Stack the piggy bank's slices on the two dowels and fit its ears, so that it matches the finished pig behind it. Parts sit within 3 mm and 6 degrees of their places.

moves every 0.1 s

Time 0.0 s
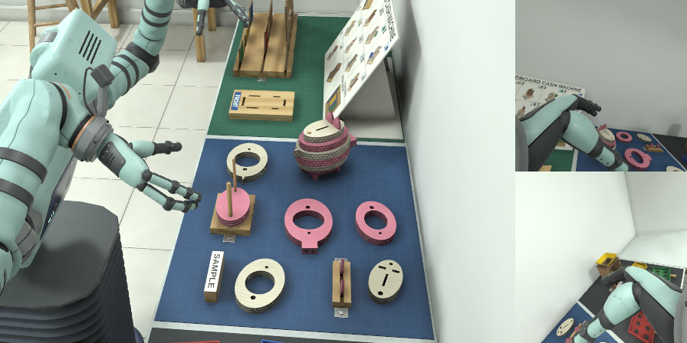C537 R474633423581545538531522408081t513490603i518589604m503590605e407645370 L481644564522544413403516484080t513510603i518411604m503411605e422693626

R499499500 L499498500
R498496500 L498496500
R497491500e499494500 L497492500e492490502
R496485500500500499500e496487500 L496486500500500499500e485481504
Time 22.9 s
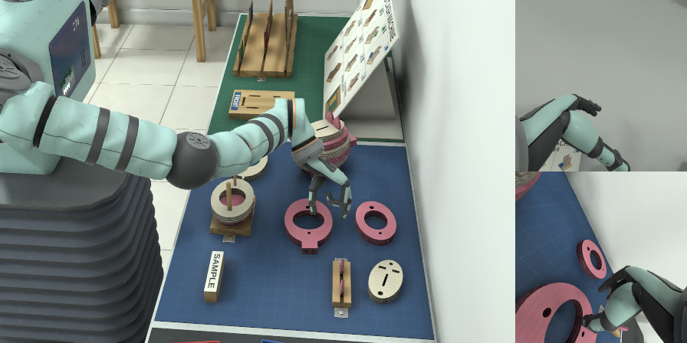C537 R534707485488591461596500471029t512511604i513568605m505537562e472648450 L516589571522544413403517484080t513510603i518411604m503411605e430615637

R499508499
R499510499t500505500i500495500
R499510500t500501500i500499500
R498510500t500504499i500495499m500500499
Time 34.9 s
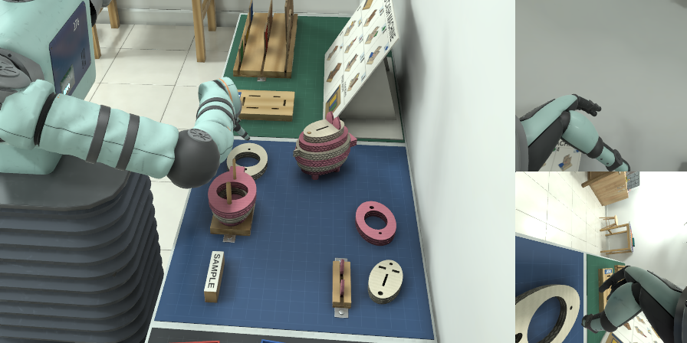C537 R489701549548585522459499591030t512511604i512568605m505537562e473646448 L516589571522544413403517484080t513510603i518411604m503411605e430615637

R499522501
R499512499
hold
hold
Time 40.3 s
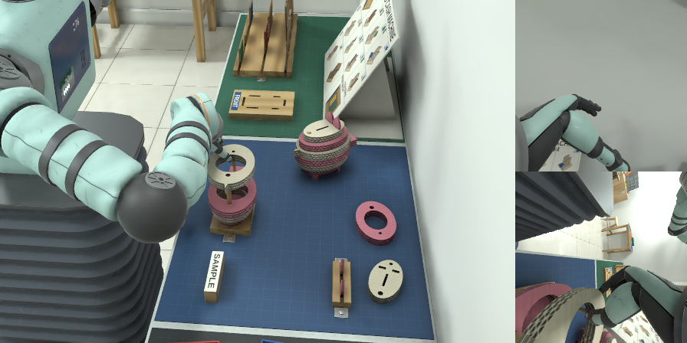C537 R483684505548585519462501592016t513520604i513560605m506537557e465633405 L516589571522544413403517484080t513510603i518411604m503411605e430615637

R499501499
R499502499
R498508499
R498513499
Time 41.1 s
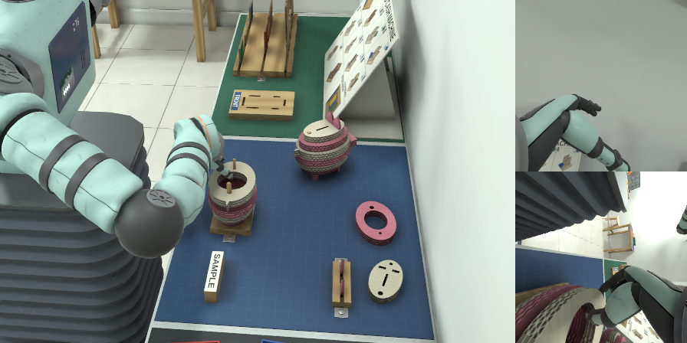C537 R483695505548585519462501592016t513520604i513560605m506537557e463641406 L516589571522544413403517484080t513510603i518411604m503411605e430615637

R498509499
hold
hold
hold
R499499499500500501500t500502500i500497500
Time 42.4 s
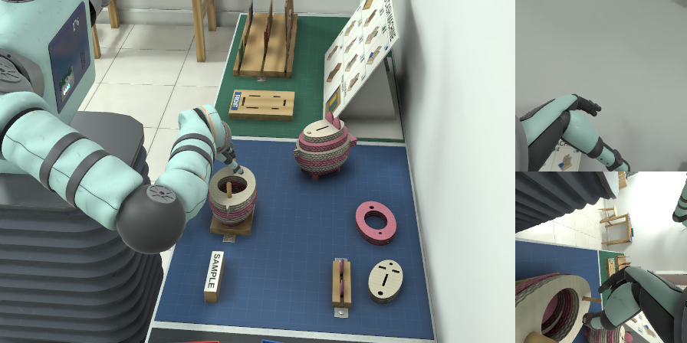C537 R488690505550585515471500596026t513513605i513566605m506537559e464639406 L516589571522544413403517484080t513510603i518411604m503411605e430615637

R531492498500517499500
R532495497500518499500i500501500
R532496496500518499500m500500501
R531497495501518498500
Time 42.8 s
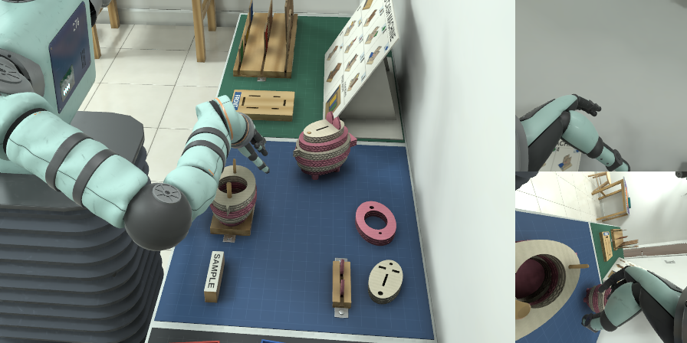C537 R504688504553585499500501600029t513511605i513567605m505537562e466642410 L516589571522544413403517484080t513510603i518411604m503411605e430615637

R530498494501518498500
R530499493500518498500
R529499493499518499500
R528500492500519499500
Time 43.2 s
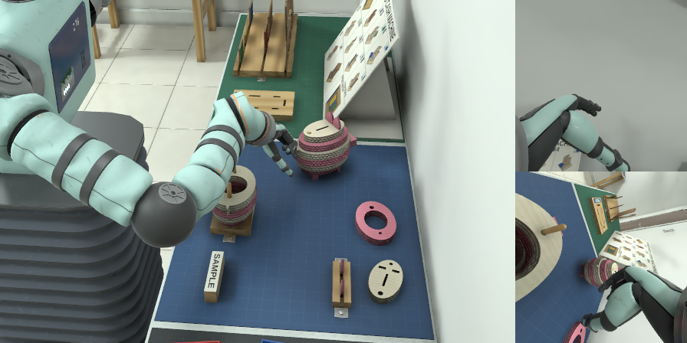C537 R518688501552584485527500596029t513511605i513567605m505537562e467645414 L516589571522544413403517484080t513510603i518411604m503411605e430615637

R527501491500518498500
R526501491500518498500
R526502490499518499500
R525503489499518499500
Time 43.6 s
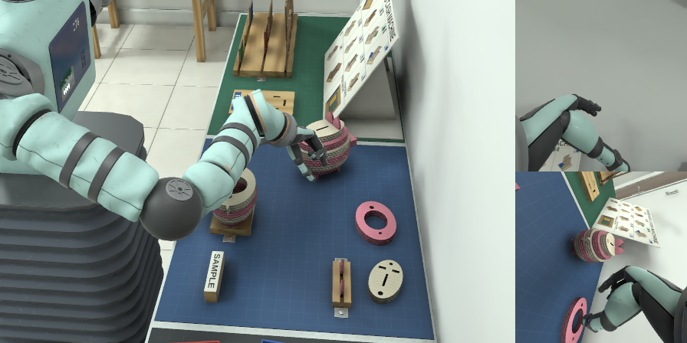C537 R530690496546584471552500585029t513511605i513567605m505537562e468648421 L516589571522544413403517484080t513510603i518411604m503411605e430615637

R523503489499518498500
R522504489499518498500
R521505488500518499500
R520507488500518499500
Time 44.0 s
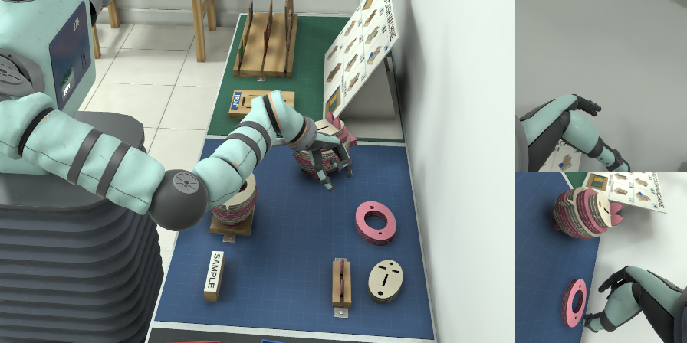C537 R539692492539583460571500570029t513511605i513567605m505537562e469650428 L516589571522544413403517484080t513510603i518411604m503411605e430615637

R519508488499518499500
R517510488499518499500
R516513488499518499500
R514517489499517499500
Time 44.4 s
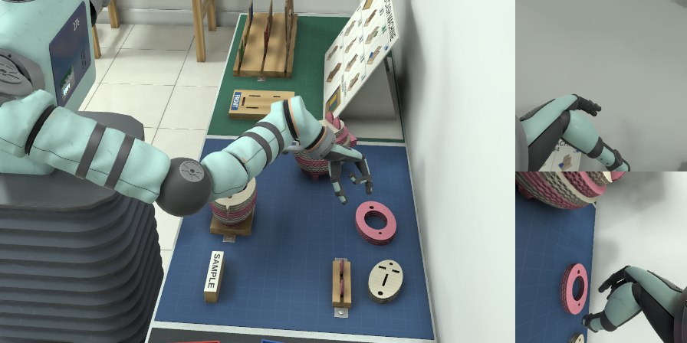C537 R548698486525582449589500545029t513511605i513567605m505537562e470652438 L516589571522544413403517484080t513510603i518411604m503411605e430615637

R512521490499515499500
R507521493499510499500
R503518497499505499500
R500510498
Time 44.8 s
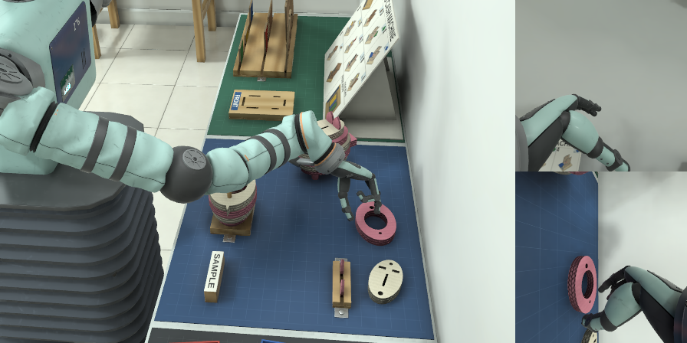C537 R551707484519581445595500532029t513511605i513567605m505537562e470653448 L516589571522544413403517484080t513510603i518411604m503411605e430615637

hold
hold
hold
R499504500t500503500i500497500
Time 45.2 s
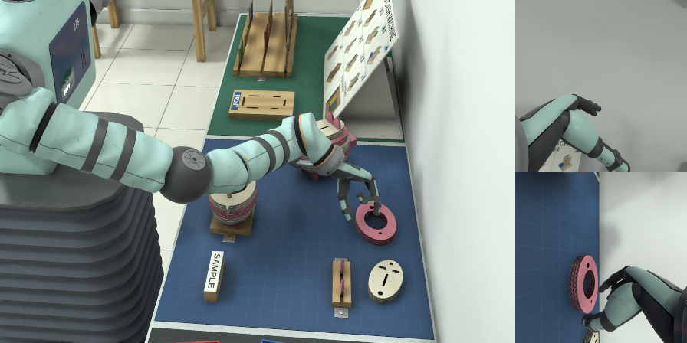C537 R551707484519581445595500533029t513511605i513567605m505537562e469654448 L516589571522544413403517484080t513510603i518411604m503411605e430615637

R499509500501500500500t500505500i500495500
R499510500t500505500i500495500
R498511499t500505500i500496500
R498511499i500496500
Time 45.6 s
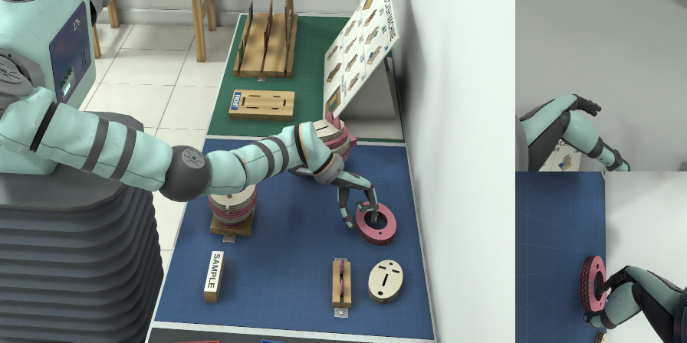C537 R551713484519582445595500533020t513517605i513562605m506537562e469655450 L516589571522544413403517484080t513510603i518411604m503411605e430615637

R499509499t500501500i500498500
R499505499t500502500i500497500
Rt500501500i500501500
Ri500501500
hold
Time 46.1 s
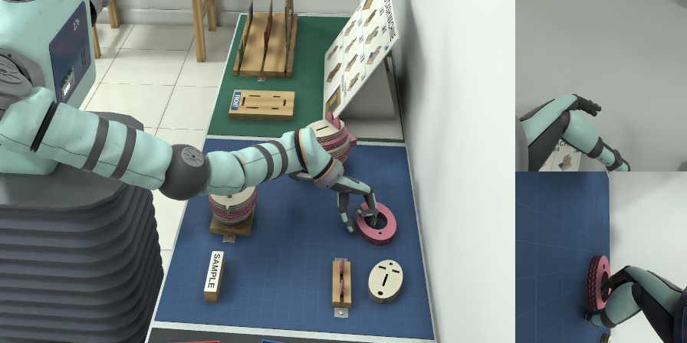C537 R551715484519582445595500533018t513518605i513561605m506537562e468656452 L516589571522544413403517484080t513510603i518411604m503411605e430615637

Rt500503500i500497500
Rt500505500i500495500
Rt500505500i500495500
Rt500505500i500495500
Rt500505500i500495500
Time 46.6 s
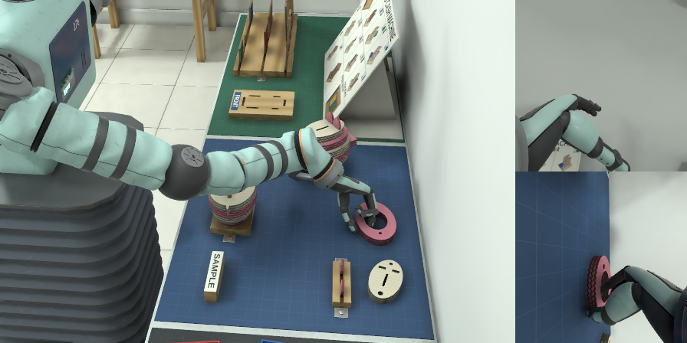C537 R551715484519582445595500533010t513523605i513555605m506537562e468656452 L516589571522544413403517484080t513510603i518411604m503411605e430615637

Rt499505500i500495500
Rt499505500i500494500
Rt500503499i500496499
R498497499m500500498
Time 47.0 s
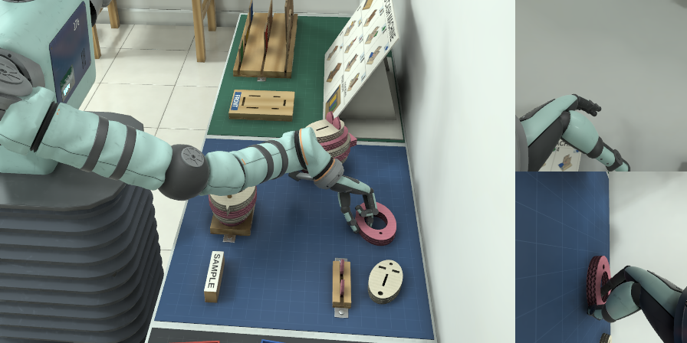C537 R551715484519582446595500533006t512526605i513552606m506537562e468656452 L516589571522544413403517484080t513510603i518411604m503411605e430615637

R498489499500499500500
R497479500500498500500m500500497e504494488
R494469500500493500500e505492476
R490462500500488500500
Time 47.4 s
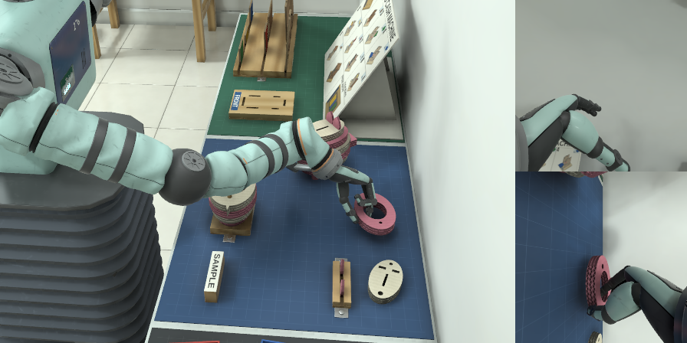C537 R550707484522582447593500538007t512526605i513552606m506537559e469654445 L516589571522544413403517484080t513510603i518411604m503411605e430615637

R487464500500485500500
R486470501500483500500
R485476501500481500500
R485481501500481500500
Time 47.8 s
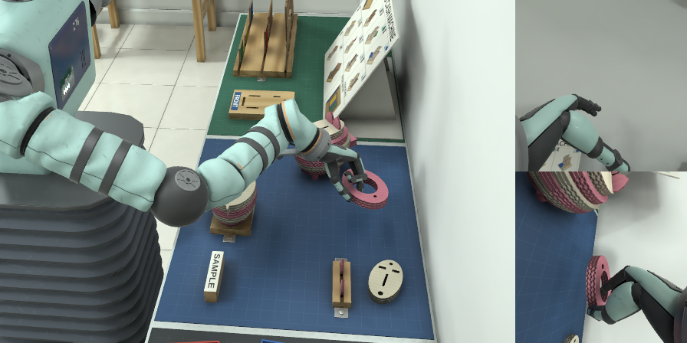C537 R545694485535581454580499560007t512526605i513552606m506537559e469651430 L516589571522544413403517484080t513510603i518411604m503411605e430615637

R486484501500481500500
R486485501500481500500
R486487501500482500500e499486478
R486488501500482501500
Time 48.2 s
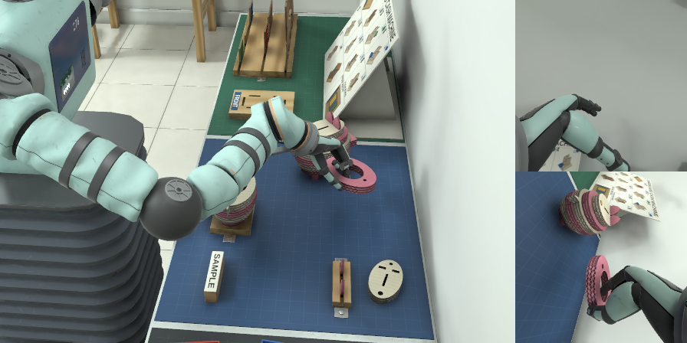C537 R539688487547581465560499580007t512526605i513552606m506537559e468646419 L516589571522544413403517484080t513510603i518411604m503411605e430615637

R486489501500481501500
R487489501501481500500
R487491501501481500500
R486492500500481500500
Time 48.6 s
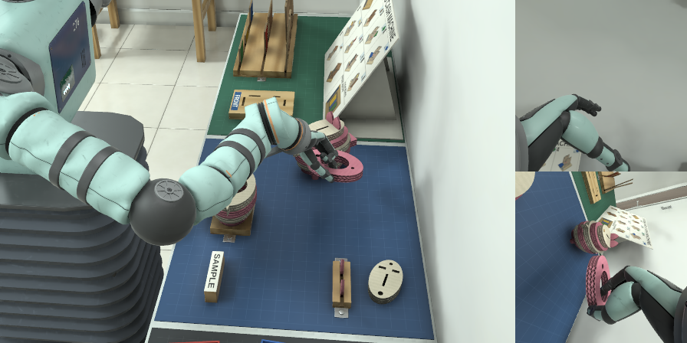C537 R534684488555581480535500594007t512526605i513552606m506537559e467641411 L516589571522544413403517484080t513510603i518411604m503411605e430615637

R486492500500481500500
R487492501500481500500
R487493501500482501500
R487494501500482501500t502504499
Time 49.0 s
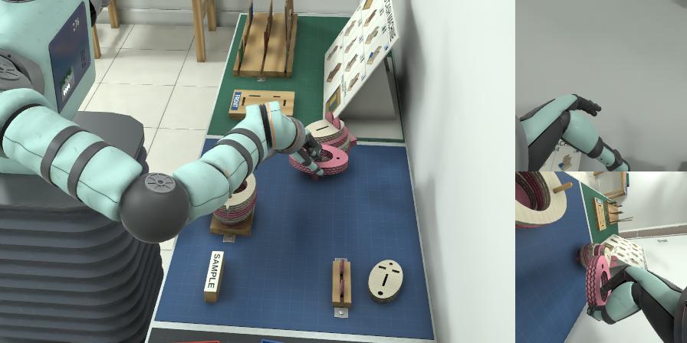C537 R528681489558581496507500600007t512526605i513552606m506537559e466633405 L516589571522544413403517484080t513510603i518411604m503411605e430615637

R487494501500481500500
R487494500500481500500
R487494501500481500500
R487495501500481500500
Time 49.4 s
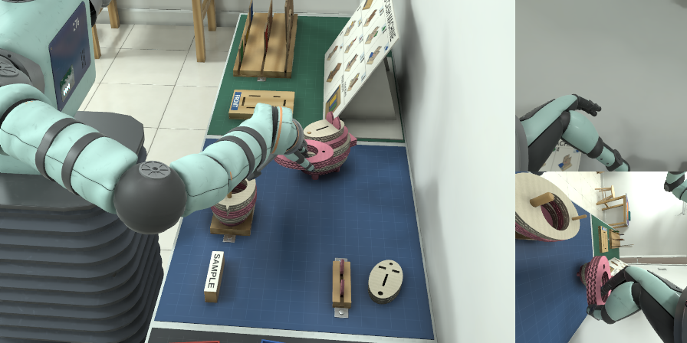C537 R523680490557581510482500598007t514526605i513552606m506537559e465628403 L516589571522544413403517484080t513510603i518411604m503411605e430615637

R487496501500481500500
R487496501501481501500t500503499
R487496502500481501500
R487497502500481500500
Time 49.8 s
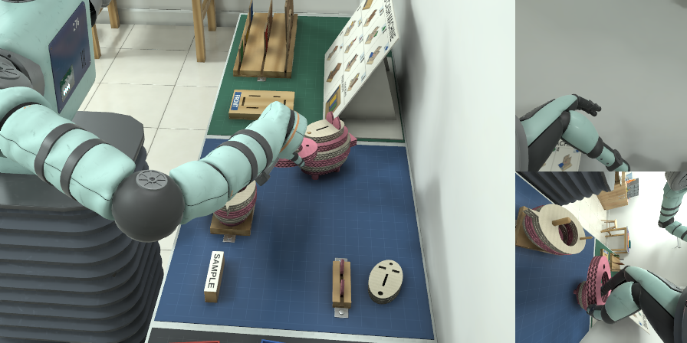C537 R518678491551582526455500589007t514526604i513552606m506537559e465631403 L516589571522544413403517484080t513510603i518411604m503411605e430615637

R487498501500481500500
R488497501500482500500
R488497501500482500500
R487498501500481500500
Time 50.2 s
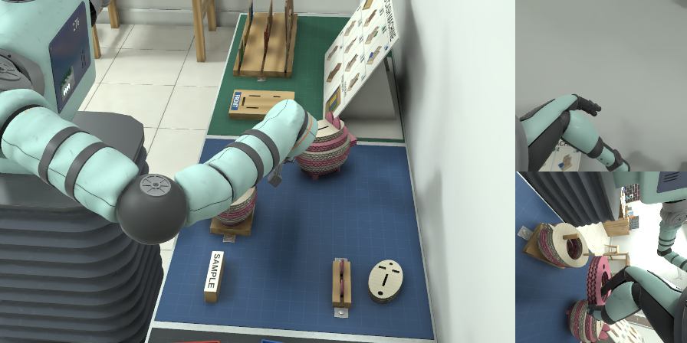C537 R512678493542582540431500573007t514526604i513552606m506537559e465634405 L516589571522544413403517484080t513510603i518411604m503411605e430615637

R488498502500481500500
R488499502500482500500
R488499502500482500500
R488499501500482500500
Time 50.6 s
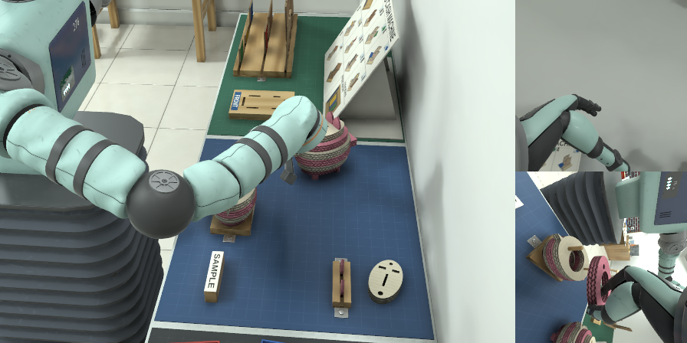C537 R507678494529581550413500550007t514526604i513552606m506537559e468635409 L516589571522544413403517484080t513510603i518411604m503411605e430615637

R488500501500481500500
R488501502499481500500e508496515
R488501502499482500500e508495515
R488501502500482500500e507497515
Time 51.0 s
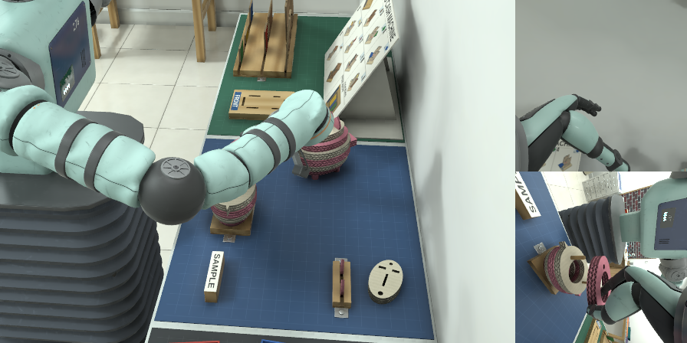C537 R501678495512582557402500520007t514526604i513552606m506537559e471634415 L516589571522544413403517484080t513510603i518411604m503411605e430615637

R489502502500483500500t499503500
R490502502500485500500
R490503501500486500500
R491504501500487500500
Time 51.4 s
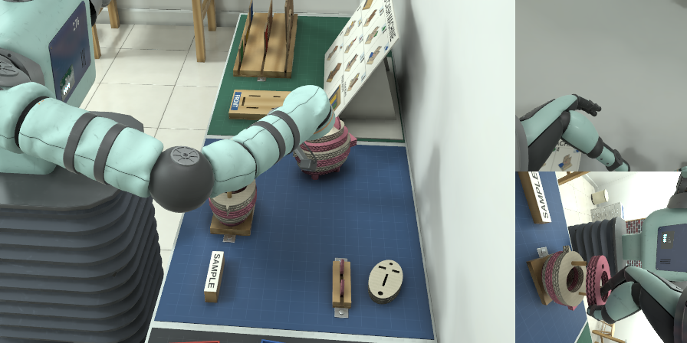C537 R496680497497581558400500496007t513526605i513552606m506537559e473634421 L516589571522544413403517484080t513510603i518411604m503411605e430615637

R493506501499490500500
R495507501499493500500
R496504500500496500500
R498501499
